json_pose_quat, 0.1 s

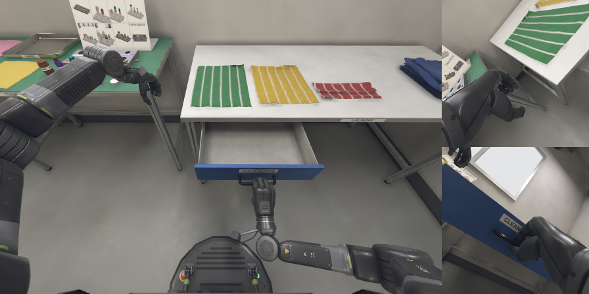R 391 -134 700, 87 0 -50, 50 1 87, 0, tips 16 37 124, 17 50 124, 5 50 123, -12 52 121, -27 52 109. L 682 279 886, 0 0 -100, -95 31 0, 47, tips 15 -16 124, 21 -78 125, 4 -78 125, -13 -78 122, -28 -80 110. Base. Head 0 47. Camera 129 1 1296, 59 0 -81, 0 -100 0
{"right": {"position": [0.391, -0.134, 0.700], "rotation": [0.356, 0.609, 0.615, 0.352], "gripper": 0.000, "thumb": [0.016, 0.037, 0.124], "index": [0.017, 0.050, 0.124], "middle": [0.005, 0.050, 0.123], "ring": [-0.012, 0.052, 0.121], "little": [-0.027, 0.052, 0.109]}, "left": {"position": [0.682, 0.279, 0.886], "rotation": [0.001, -0.588, 0.809, -0.001], "gripper": 0.047, "thumb": [0.015, -0.016, 0.124], "index": [0.021, -0.078, 0.125], "middle": [0.004, -0.078, 0.125], "ring": [-0.013, -0.078, 0.122], "little": [-0.028, -0.080, 0.110]}, "base": [0.000, 0.000, 0.000], "head": [0.000, 0.821]}

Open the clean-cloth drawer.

{"right": {"position": [0.390, -0.134, 0.702], "rotation": [0.353, 0.611, 0.613, 0.355], "thumb": [0.019, 0.070, 0.107], "index": [0.020, 0.039, 0.119], "middle": [0.005, 0.046, 0.121], "ring": [-0.012, 0.047, 0.119], "little": [-0.026, 0.049, 0.108]}, "left": {"thumb": [0.015, -0.016, 0.125], "index": [0.021, -0.078, 0.126]}}
